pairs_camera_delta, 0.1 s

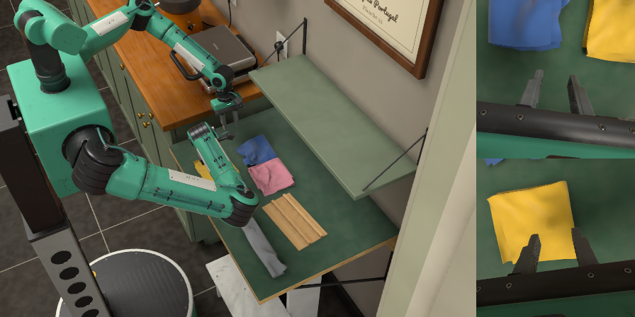R -75 33 1966, 23 53 81, 50 66 -57, 44. L -29 -128 2068, 13 80 59, -91 33 -24, 35. Base. Camera 1504, -5 -69 -72

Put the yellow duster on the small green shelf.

R: position x=+5 y=+4 z=+0 rotation rx=+0.3 ry=-0.4 rz=-0.3 | L: position x=+4 y=-2 z=+2 rotation rx=-0.9 ry=-5.2 rz=-5.4 grip=+3
